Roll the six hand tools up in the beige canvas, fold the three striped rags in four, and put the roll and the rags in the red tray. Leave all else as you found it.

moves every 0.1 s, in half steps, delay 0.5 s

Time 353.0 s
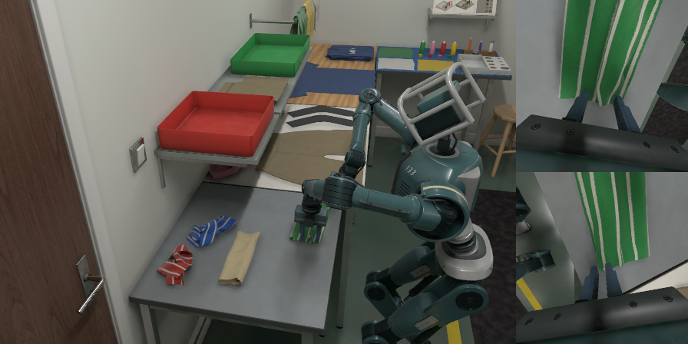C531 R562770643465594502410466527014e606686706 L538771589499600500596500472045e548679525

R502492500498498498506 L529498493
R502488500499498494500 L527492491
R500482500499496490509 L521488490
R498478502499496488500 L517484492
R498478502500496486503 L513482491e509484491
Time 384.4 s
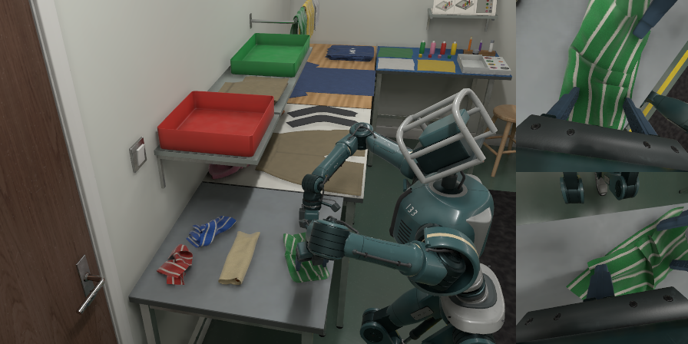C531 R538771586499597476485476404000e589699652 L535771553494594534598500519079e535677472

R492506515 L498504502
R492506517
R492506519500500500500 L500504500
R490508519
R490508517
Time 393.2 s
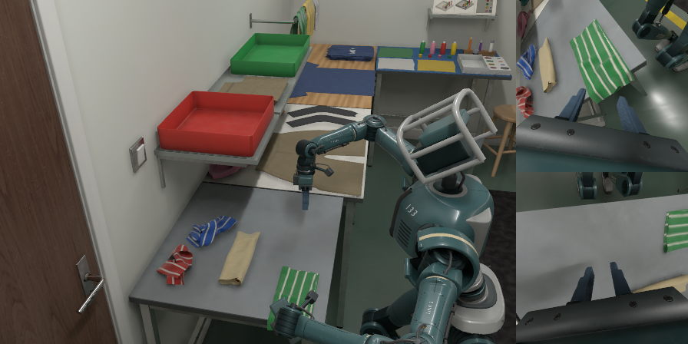C531 R534749609499597476486476404030e600694658 L512758485502571571547562437057e573704407

L500508496507512509500
L500506498505510507500
Re500498500 L500508500505510505500e496518504
L498508498505508505500e502532502
L500508498504508504500e506538501
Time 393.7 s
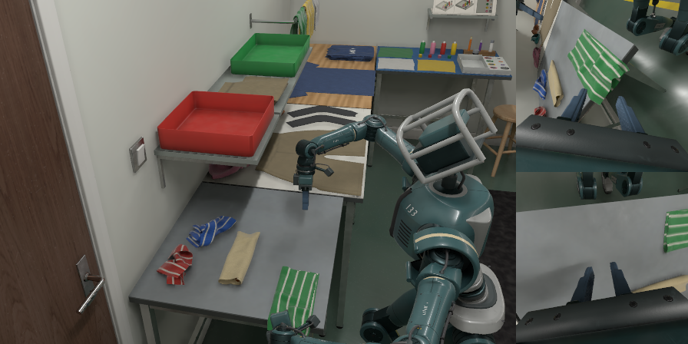C531 R534749609499597476486476404030e600694658 L511762483508561579522576439053e572706408

L498502502503510506500e506544503
L500504500505508507500e505550505
L499506494505506505500e514552504
L498506496505506505500e507554509
L498504500505508505500e507554513
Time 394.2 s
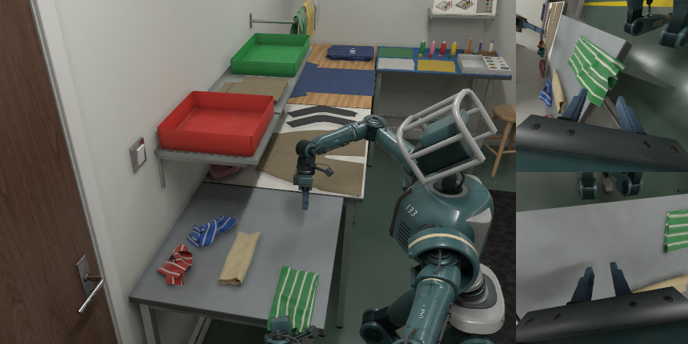C531 R534749609499597476486476404030e600694658 L511764482512557581512581442053e570710409

L498506496505506507497e508558515
L499508492507510509500e509576525
L499510492509514511500e504608551
L498510496509514509500e499620574
L498510496507510507500e495602582
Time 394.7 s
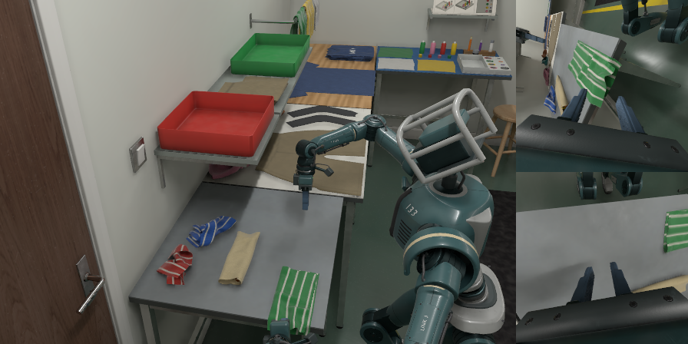C531 R534749609499597476486476404030e600694658 L511765482515554583503584445053e572723411

L500506496505506505500e493562560
hold
hold
L498498502
hold
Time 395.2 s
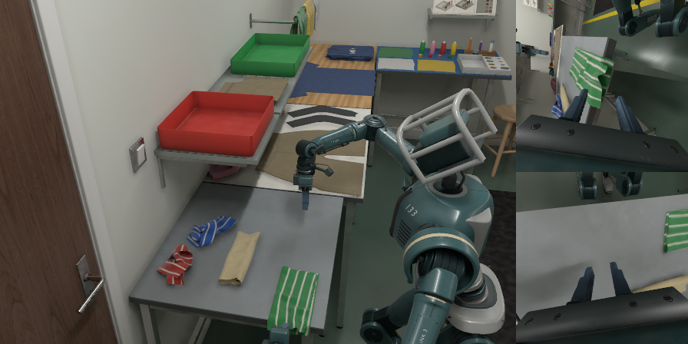C531 R534749609499597476486476404030e600694658 L510768480520549585490587451050e574747422

hold
L499504506500500500503
L501508512500500500509e499510512
L502514518e500516516
L503518523502500498506e502516516
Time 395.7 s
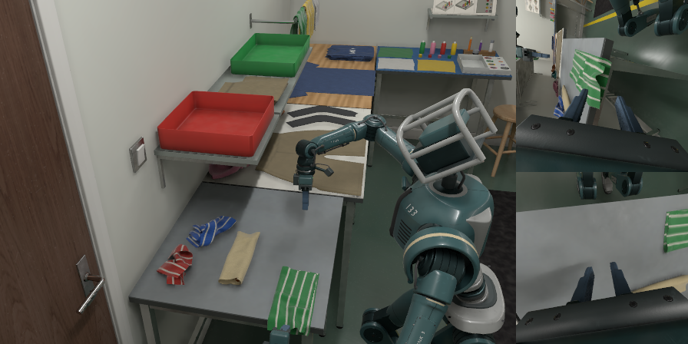C531 R534749609499597476486476404030e600694658 L510769479520548585488587453050e573755429

L505518527e502514514
L504516531e503514512
L504512531
L505508529
L503504523
L502504516
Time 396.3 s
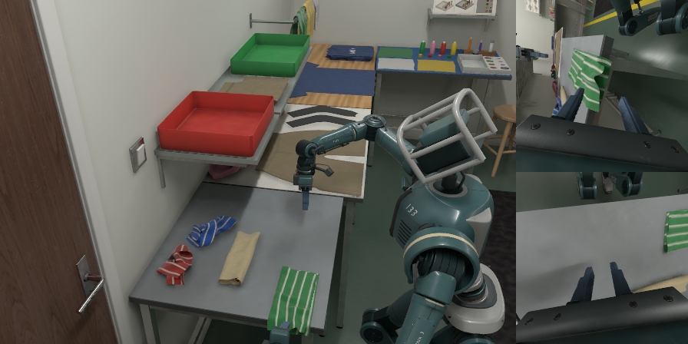C531 R534749609499597476486476404030e600694658 L511772483521548585489588454065e573758432

hold
L502500502
hold
hold
hold
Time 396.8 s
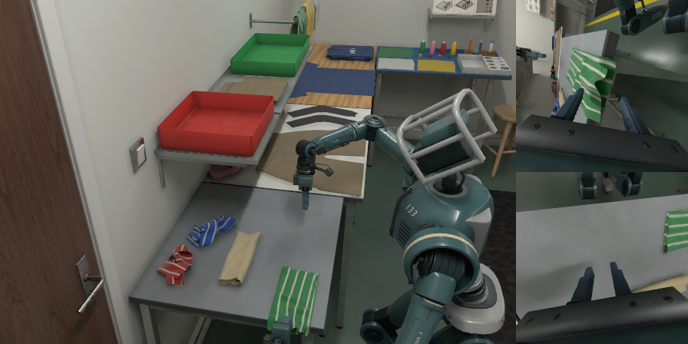C531 R534749609499597476486476404030e600694658 L512774491521547586489588454065e574761435

L500500502
L501500506
L503500508
L503502510
L503500510
L503500510
L503500512
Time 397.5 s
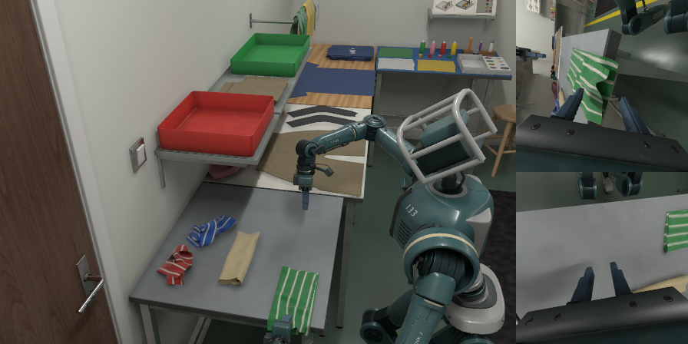C531 R534749609499597476486476404030e600694658 L512775492521547586489588454065e574761435

L503500512502500500500
L501500510
L501500506
L502500504
hold
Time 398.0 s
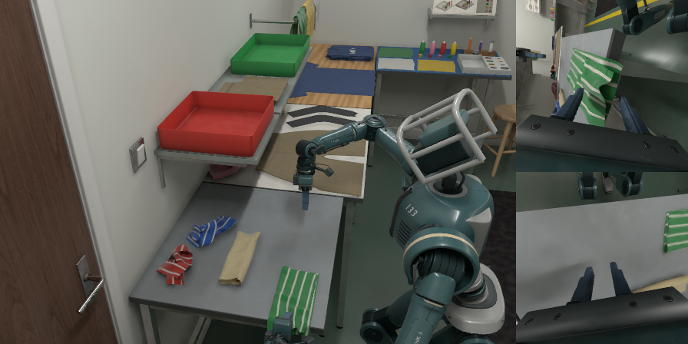C531 R534749609499597476486476404030e600694658 L513775495521547586489588454065e575762436

hold
hold
L500500502
L500498502500500500493
L500496502
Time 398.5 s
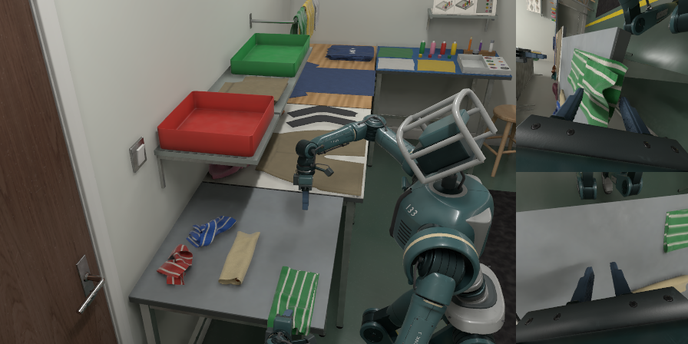C531 R534749609499597476486476404030e600694658 L513775497521547586489588455065e575763437

L500492500498498500485
L498492498
L498492496500500500474
L498492496
L498492496500500500483
L498492496
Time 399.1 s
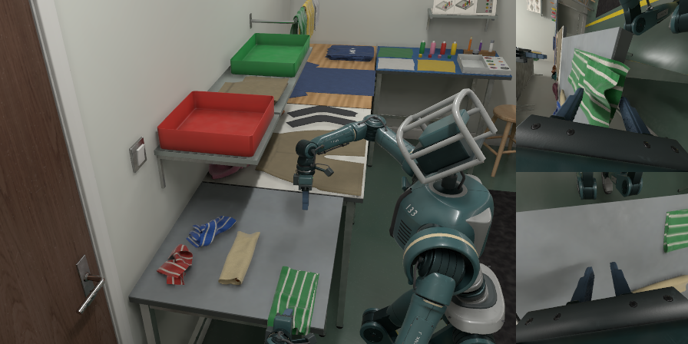C531 R534749609499597476486476404030e600694658 L513774497521547586489588455065e575763437

L498492496500500500495
L500494496500500500497
hold
hold
hold
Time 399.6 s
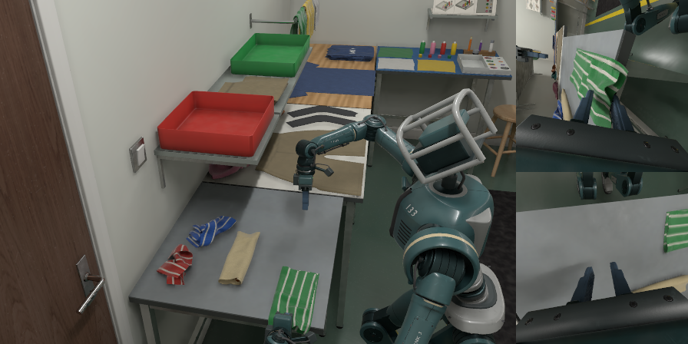C531 R534749609499597476486476404030e600694658 L513772496520547586489588454031e574762436

hold
hold
L498504496502500500472
L497506492
hold
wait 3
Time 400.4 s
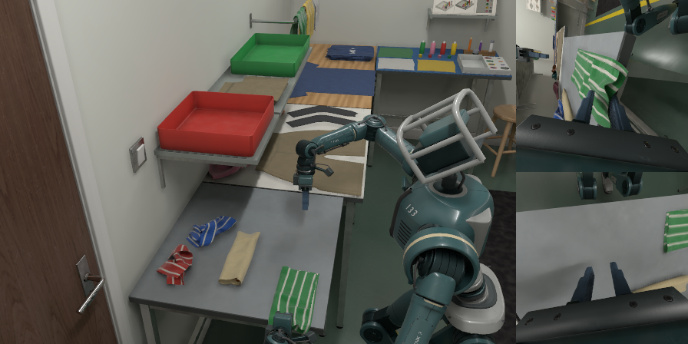C531 R534749609499597476486476404030e600694658 L513771496520547586489588454028e574762435

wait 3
L500496502494500499500
L501490506490500501500
L503482508485502504500
L503474510481502506500
L502470514477500505500
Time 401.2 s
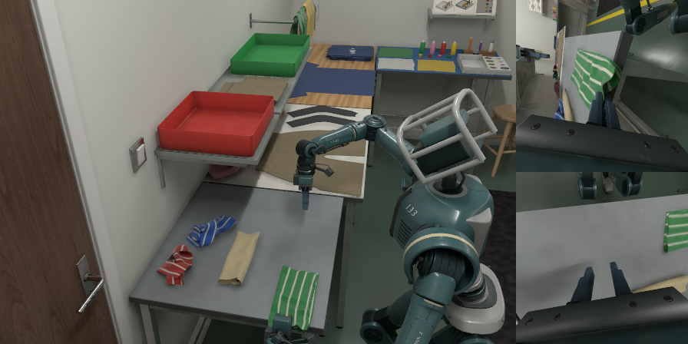C531 R534749609499597476486476404030e600694658 L513771495520546586489589455002e574762435

L504470517475500505500
L506472521473500505500
L503472523473500507500
L503474525473500507500e464464494
L505476525473500507500e463454492
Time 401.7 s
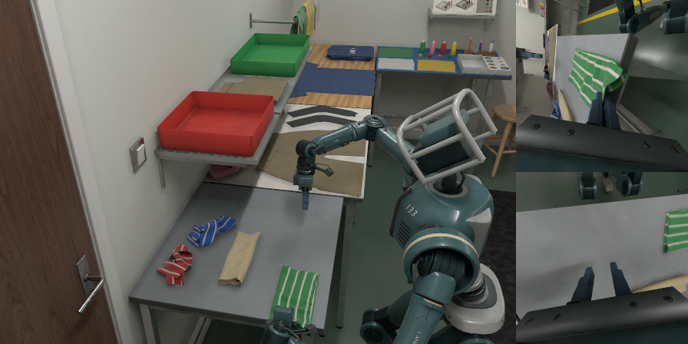C531 R534749609499597476486476404030e600694658 L513768496519556581487583446002e572759434

L507476525473500507500e460456497
L507478529473502507500e456464513
L506482531471502507500e455466521
L508484533473500505500e455464525
L508488533473500505500e457464525
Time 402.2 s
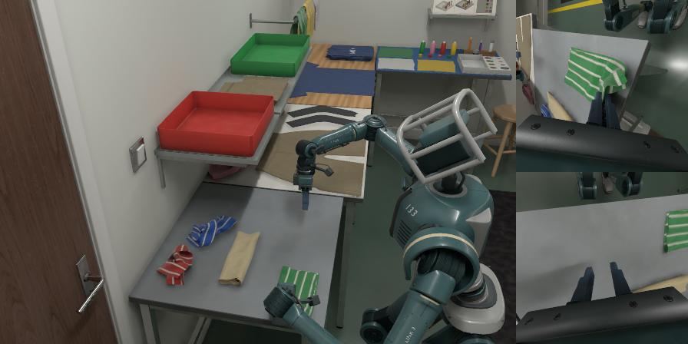C531 R534749609499597476486476404030e600694658 L514760502515575564483566427002e564752433

L506492533473500507500e456462531
L508492533473500507500e458462535
L508492535473500507500e457460541
L508494535473500507500e458458546
L508496533473500507500e462458552
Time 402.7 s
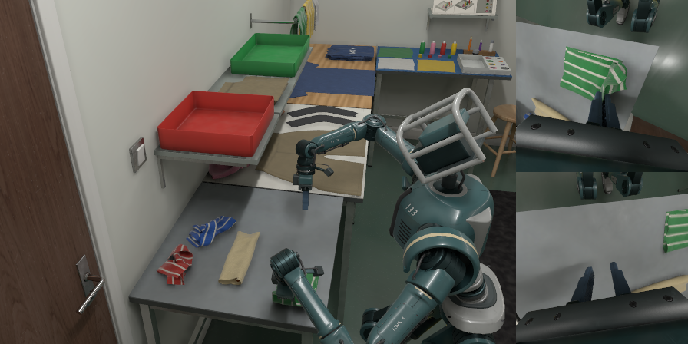C531 R534749609499597476486476404030e600694658 L517755510510590542479543412002e553741436

L508500533471502507500e466460554
L508506533471502507500e469462555
L508510533471500507500e473462561
L508510533471500507500e476462566
L508510533471500507500e480462570
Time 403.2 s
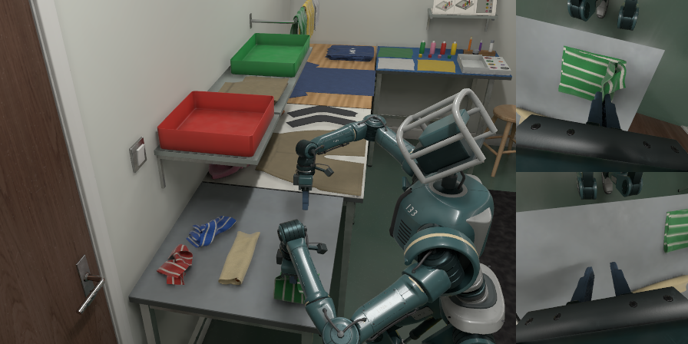C531 R534749609499597476486476404030e600694658 L519753520504599516477517404002e541730447

L506512531471500507500e484460569
L507516529471500507500e490464569
L507518527473500507500e494466568
L507520525477500507500e498472566
L505518523479500506500e502474557
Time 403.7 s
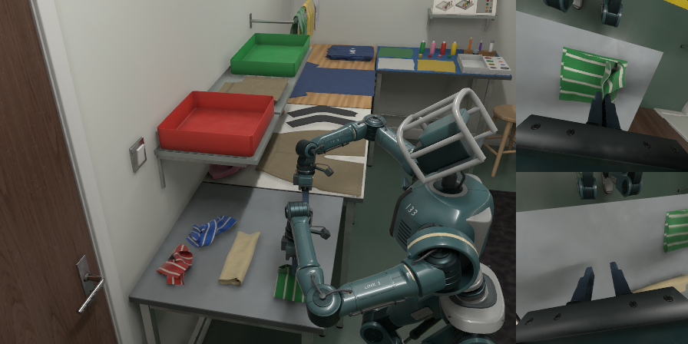C531 R534749609499597476486476404030e600694658 L521755529498599489476488404002e532720463

L504512517483502504500e503476545
L503508512488502503500e504488535
L501504506494500501500e502492516
Re498504500 Le501498506
hold
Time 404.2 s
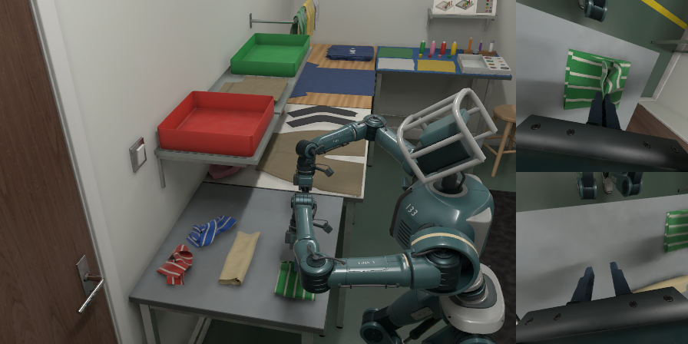C531 R534749609499597476486476404030e600694658 L523759537491592463479462410002e530710482

hold
hold
hold
hold
hold
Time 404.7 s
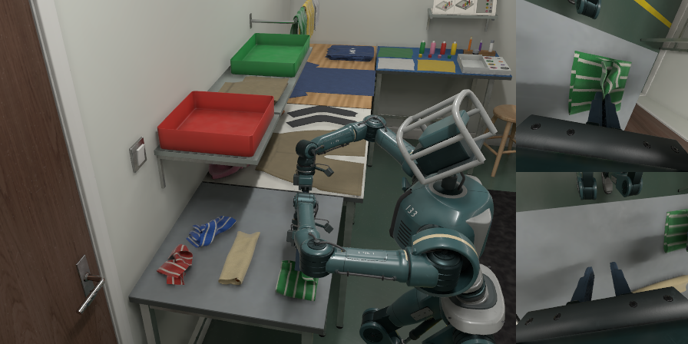C531 R534749609499597476486476404030e600695658 L524762539489588454479453414002e531707490

L500500502
L502504504e499492506
Re500498500 L502506504498500500500e499490510
L501506506496500500500e502492514
L501508506496500502500e502494514
L501510506e503498512
L501508506498500502500e501498512
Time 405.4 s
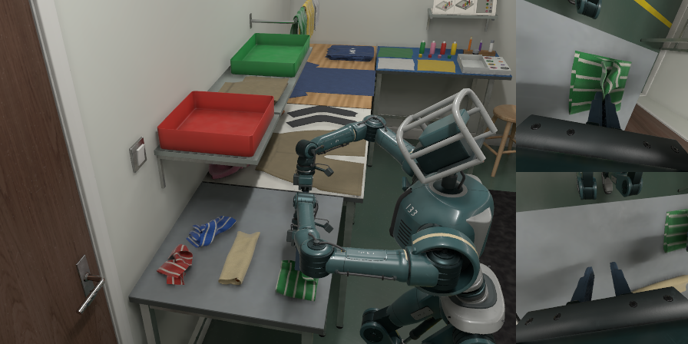C531 R534749609499597476486476404030e600695658 L524762540489588454479453414002e531707490

L501508506e500498514
L501508506498498500500e502498514
L501508506496498500500e502496516
L501508506496500502500e504498515
Re502500500 L501508508e504496517
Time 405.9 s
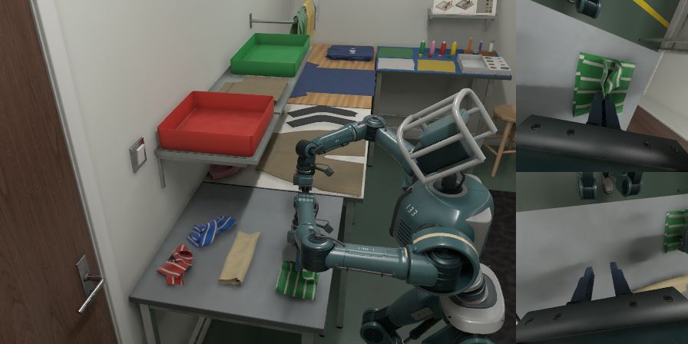C531 R534749609499597476486476404030e600694658 L524764541489587452479451415002e531705493

L501508506496500502500e504498515
L501508506e504498515
L501508506496500500500e504496515
L501508506496500500500e506494517
L501508506496500502500e506494517
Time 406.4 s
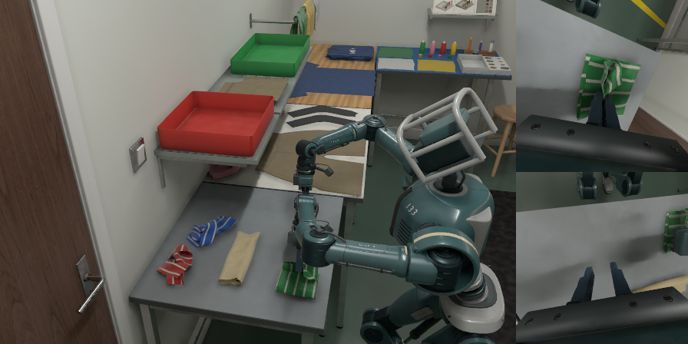C531 R534749609499597476486476404030e600694658 L524766543488585449480448417002e532704497

L502506504e505492513
Le503490508
L500500502
hold
hold
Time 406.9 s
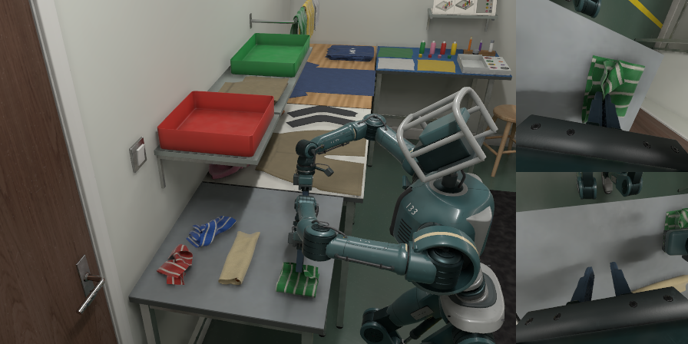C531 R534749609499597476486476404030e600693658 L525769545488584446481445419002e533703501

hold
hold
L500498496500500500510
L499496494500502500512e498488496
L498492498e502480504
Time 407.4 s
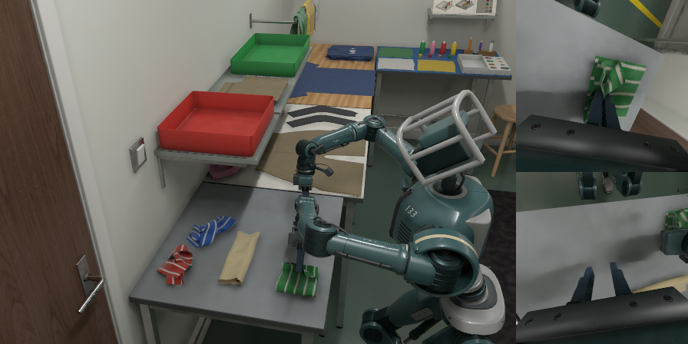C531 R534749609499597476486476404030e600694658 L525769545488583446481444419002e534702503

L500492504e505478511
L503492510498500502500e507488513
L504492515500500500503e508484517
L504494515500500500500e508486515
L503494512e508488517
L501494510
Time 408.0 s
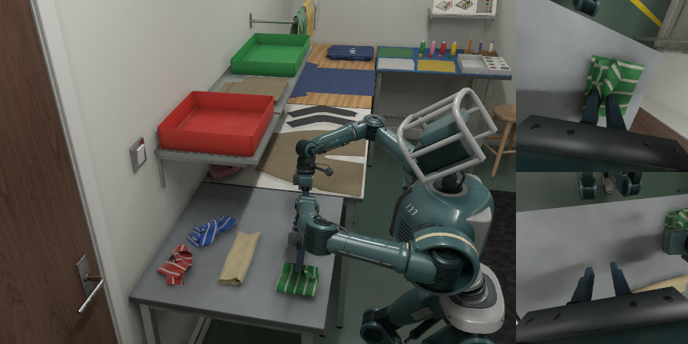C531 R534749609499597476486476404030e600694658 L525768545487583446480445419014e534699503

L501496506
hold
hold
L500488504506500499500
L501476508512500497503
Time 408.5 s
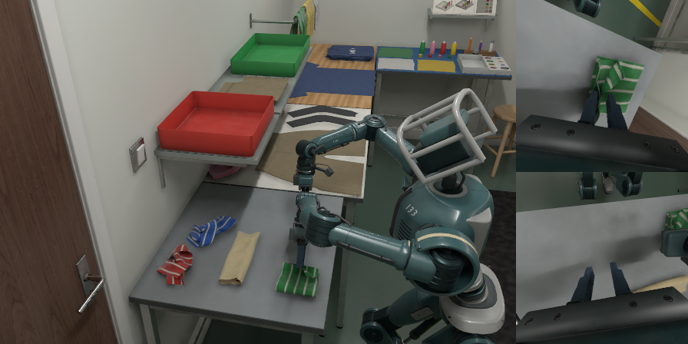C531 R534749609499597476486476404030e600694658 L526766548487583445481444420017e536696507

L501464508519500496500
L500458504523500495500
L490452485525498493500
L482450464527500493505
L476452449529500493500
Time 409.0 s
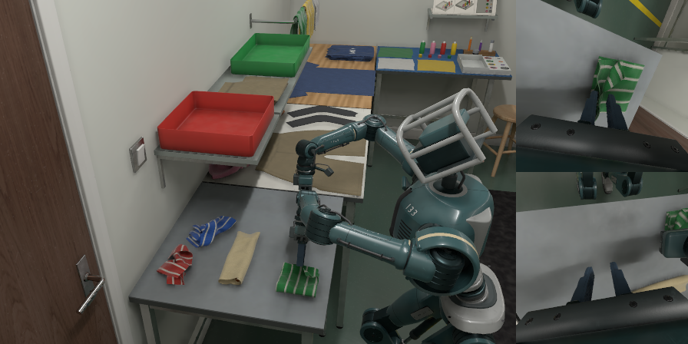C531 R534749609499597476486476404030e600694658 L526765549487584447480445419017e536695507

L474456443527500493503
L474458443525500493500
L473460440525500495500
L471468436521502496500
L468478430514504498504
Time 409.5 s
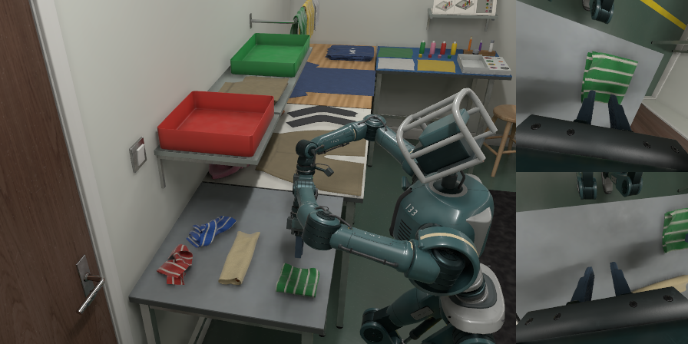C531 R534749609499597476486476404030e600694658 L524753546492594466478465409025e533687491

L466490428508506499500
L467498424506508501500e522506432
L467500424504508502500e526504435
L467500424504508502504
L469500424504506502500
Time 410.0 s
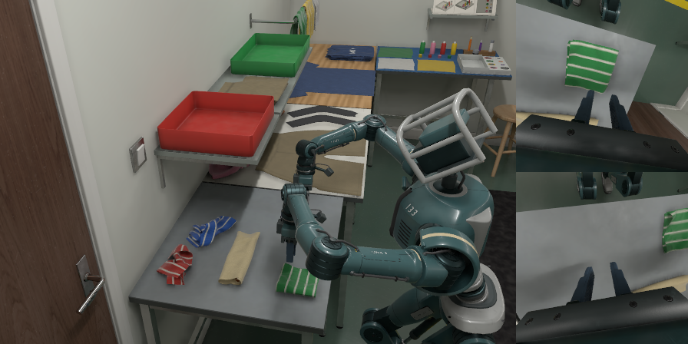C531 R534749609499597476486476404030e600694658 L516742530497599490476489403028e534685462

L468502426504506502500
L466500426504508502500
L466500426504508502503
L468500428504508502500
L473500438504506502500
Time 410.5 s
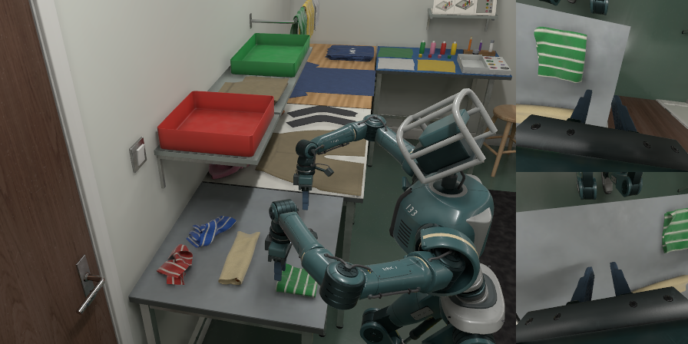C531 R534749609499597476486476404030e600694658 L507740509495600497469496405036e540688442

L479500453502504502500
L486500468502504502500
L494500483
hold
L500500500
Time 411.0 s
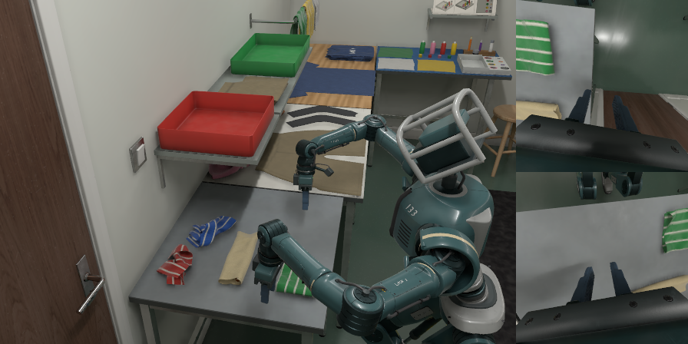C531 R534749609499597476486476404030e600694658 L498741489493600502463499407039e548692429

hold
R500500498
R498500486502502500500
R495502471504502500500
R491502455506502499500
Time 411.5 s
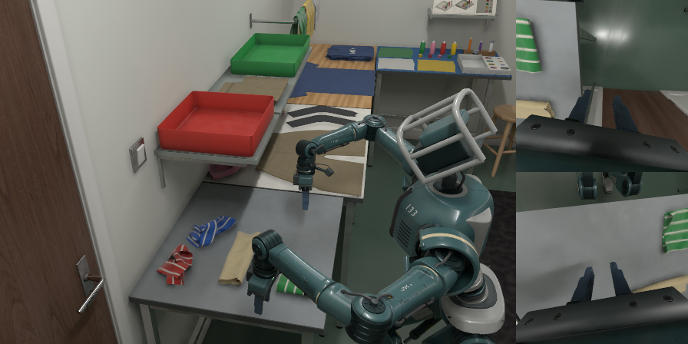C531 R534749609499597476486476404030e600694658 L495741481492600504460500408039e551693425

R489504442506502499503
R486504430506502499500
R485504424508502499500
R485504424508504499500
R487504422508504501500e446482447
R485504420508502501500e446482441 Le500494500
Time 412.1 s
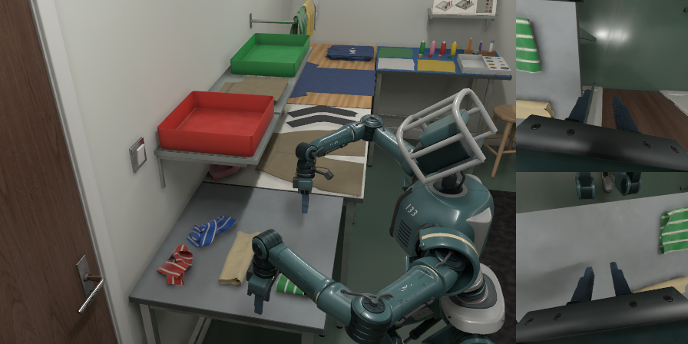C531 R533749603499598479485479404030e596693655 L495741482492600504460500408039e551693425

R485502422508502499504e447486437
R485504422508504499500e449490434
R485504422508504501500e454492430
R485504422506502501500e458496429
R485504422506502499500e461496423
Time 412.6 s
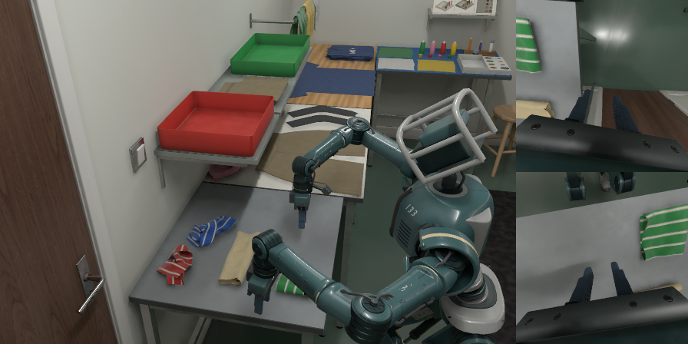C531 R529751582499599486482486403033e581690643 L495741482492600504460500408039e551693425

R485504422508502499500
R485504422508502499503
R487508422506502501500
R487514420504502500500
R487520422
